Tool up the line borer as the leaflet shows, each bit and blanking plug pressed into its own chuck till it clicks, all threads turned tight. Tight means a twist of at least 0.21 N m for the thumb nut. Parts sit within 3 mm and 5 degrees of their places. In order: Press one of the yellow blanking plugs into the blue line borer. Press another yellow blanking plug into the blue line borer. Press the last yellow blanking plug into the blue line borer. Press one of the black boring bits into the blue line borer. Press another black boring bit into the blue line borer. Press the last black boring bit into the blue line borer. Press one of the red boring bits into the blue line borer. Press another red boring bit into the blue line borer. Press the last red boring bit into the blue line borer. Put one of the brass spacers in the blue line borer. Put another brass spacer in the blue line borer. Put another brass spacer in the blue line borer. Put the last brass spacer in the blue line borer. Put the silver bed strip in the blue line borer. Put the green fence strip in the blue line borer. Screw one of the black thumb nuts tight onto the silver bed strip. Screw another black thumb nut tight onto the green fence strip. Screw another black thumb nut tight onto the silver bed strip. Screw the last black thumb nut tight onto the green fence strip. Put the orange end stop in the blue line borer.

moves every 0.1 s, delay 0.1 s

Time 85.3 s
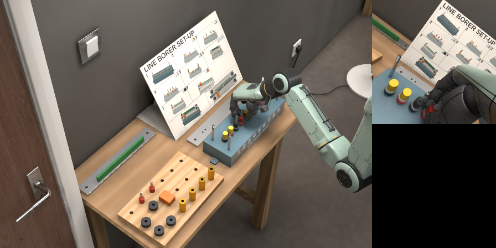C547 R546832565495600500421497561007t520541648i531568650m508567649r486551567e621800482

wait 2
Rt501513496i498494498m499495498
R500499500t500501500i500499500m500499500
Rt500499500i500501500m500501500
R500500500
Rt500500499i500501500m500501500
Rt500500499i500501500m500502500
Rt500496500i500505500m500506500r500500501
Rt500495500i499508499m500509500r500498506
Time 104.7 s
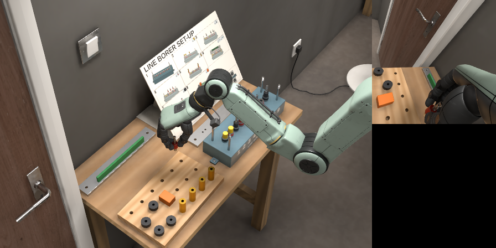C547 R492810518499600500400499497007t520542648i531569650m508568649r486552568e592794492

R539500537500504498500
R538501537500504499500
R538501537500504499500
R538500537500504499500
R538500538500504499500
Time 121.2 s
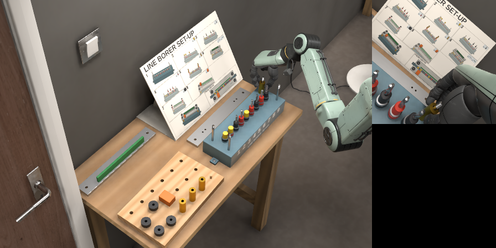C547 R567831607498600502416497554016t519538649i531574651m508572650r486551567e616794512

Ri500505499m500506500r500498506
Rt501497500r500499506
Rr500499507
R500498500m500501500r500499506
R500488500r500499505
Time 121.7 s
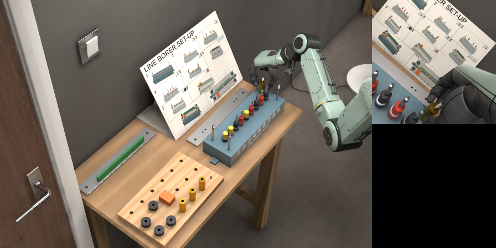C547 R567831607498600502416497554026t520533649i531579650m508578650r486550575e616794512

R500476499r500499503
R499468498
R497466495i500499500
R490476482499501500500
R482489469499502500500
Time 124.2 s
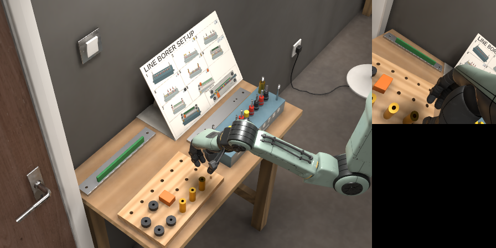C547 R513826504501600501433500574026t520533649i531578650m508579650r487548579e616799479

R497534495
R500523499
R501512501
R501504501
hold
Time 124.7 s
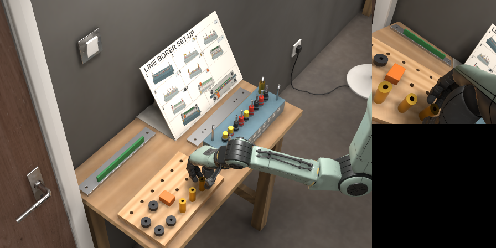C547 R512840502501600500433501574026t520533649i531578650m508579650r487548579e619800478

hold
R500501500500500501500t500502500i500499500m500499500
Rt500506500i500496500m500496500
R500501500i500495500m500495500
Rt500506500i500495500m500495500
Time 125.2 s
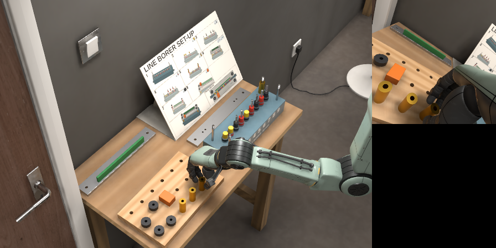C547 R512840502500600500433500574020t520537649i531576650m508576650r487548579e620800478

Rt500505500i500495500m500495500
Rt500500499i500495500m500495500
Rt500503499i499499500m500499500
Rt500508498i499498499m500499499r500500499
Rt501513497i499497499m500498498r500500497
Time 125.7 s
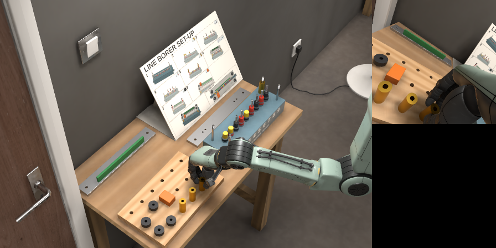C547 R512840502500600500433500574014t520538649i531571650m508572650r487548579e620800478

Rt501514496i499495498m500495497r500500496
R500499500t502512497i499494498
R500497500i499493498m500494498r500500497
R500495500r500500497
R500494500r500501497
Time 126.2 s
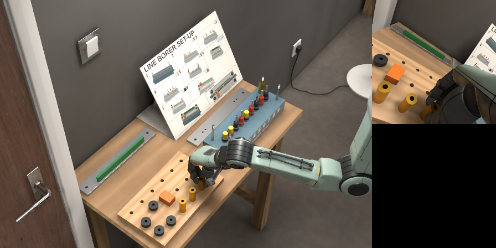C547 R512840502500600500433500574011t519542649i531572650m508572650r487548574e620800478

R500493500r500501497
R500491500
R500484500r500501497
R500476501
R501464503
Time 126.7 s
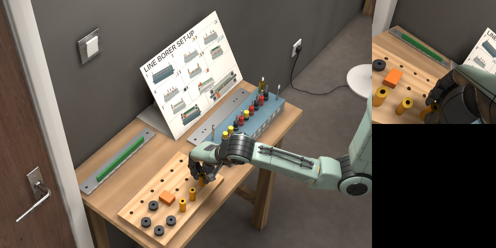C547 R512833502500600500433500574011t520541649i532572650m508572650r486550570e619800478

R505455506r500501498
R510453513
R515455521
R521464529
R526472535500501499500
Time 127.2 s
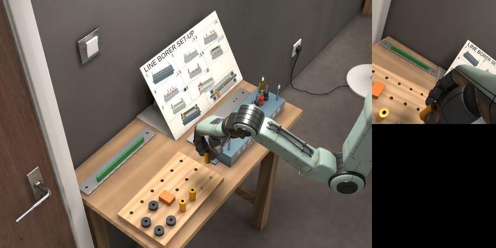C547 R517810509499600500432500574011t520541649i532572650m508572650r486551567e613799479

R530482539
R531490541501502500500
R532496542501502500500
R532499542
R532500542500501499500
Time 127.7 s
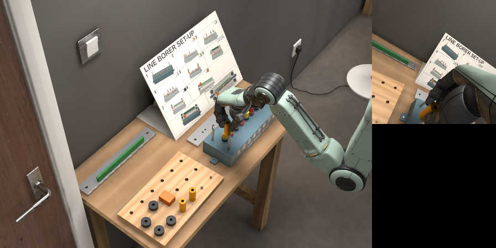C547 R533803532499600500434500575011t520541649i532572650m508572650r486551567e616799481

R531500542501502499500
R531499542
R531499541501502500500
R532500541
R532500541
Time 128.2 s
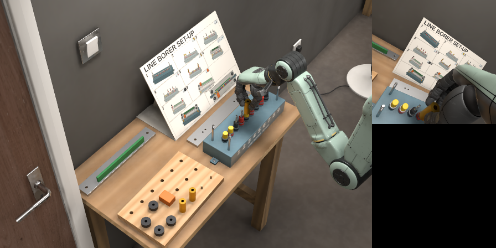C547 R550803555499600500436500577011t520541649i532572650m508572650r486551567e618799484

R531500542501502499500
R531500542
R531499541
R531499541501501500500
R531499541500502500500
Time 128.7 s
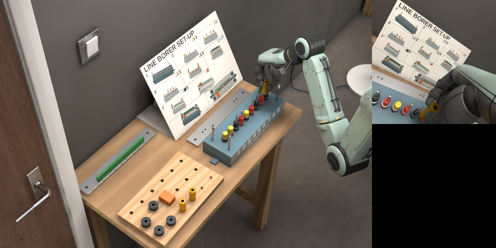C547 R567803579499600500437500578011t520541649i532572650m508572650r486551567e617798494

R530501539500502499500
R523507531t503511497r500501500
R516513521
R508514511
R503513503
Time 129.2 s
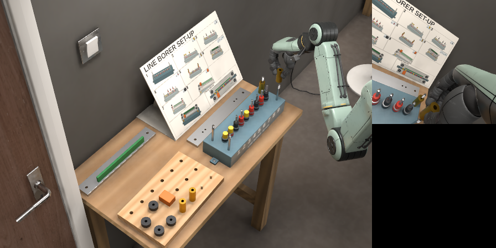C547 R580807596500600499439501579011t520541649i532572650m508572650r486552567e618796505

R500508499i498493497
hold
hold
hold
R501500499501501501500
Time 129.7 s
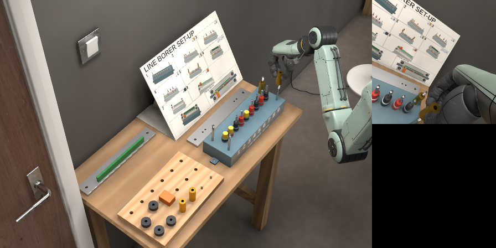C547 R580810597500600500439500579011t520541649i531572650m508571650r486552567e618796503

R502501499502500501500
R502504499
R501506499
R500507500
R500506500
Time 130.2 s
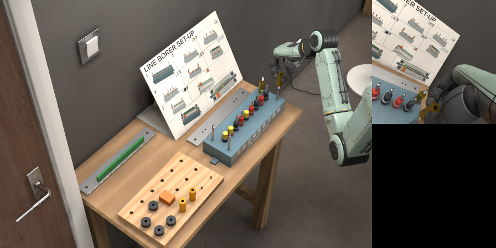C547 R581812596499600501439498579011t520541649i531572650m508571650r486552567e619797501

R500503500
hold
hold
R500509500
R500519500
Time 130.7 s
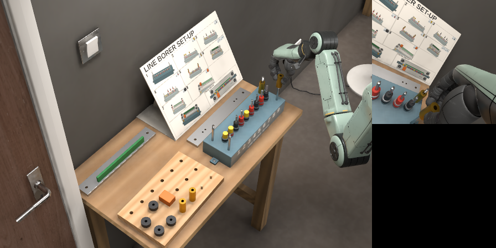C547 R581814596499600502439498579011t520541649i531572650m508571650r486552567e619797500

R500526499
R500528499
R500524500
R500519500
R500513500
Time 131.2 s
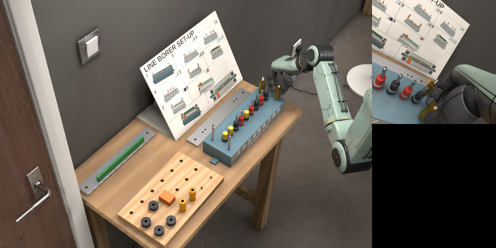C547 R581828596499600501439499579011t521541649i531572650m508571650r486552567e620798495

R500509499t500511497
hold
hold
hold
Rt501509498i499495499m500497499
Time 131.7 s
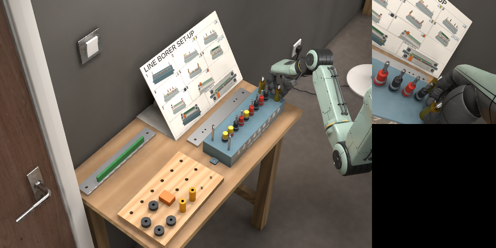C547 R581831596499600502439498579011t520541649i531571650m508571650r486552567e621799494

R500500500t500503499i500498499m500499499
Rt500499500i500501500m500501500
hold
Rt500499500i500501500m500501500
Rt500499500i500501500m500501500
Rt500497500i500503500m500503500
Rt500493500i499507500m500507500r500498503
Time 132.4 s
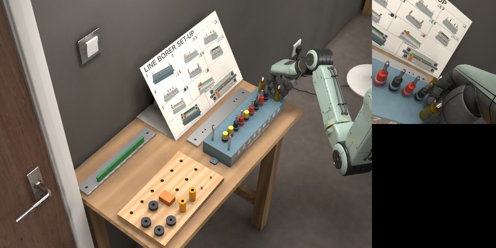C547 R581831596499600502439498579016t520539649i532574650m508574650r486552567e621799494

Rt500495500i499505500r500497507
Ri500502500m500503500r500497508
R500498500r500499507
R500488500i500499500m500499500r500500505
R500476500r500500504
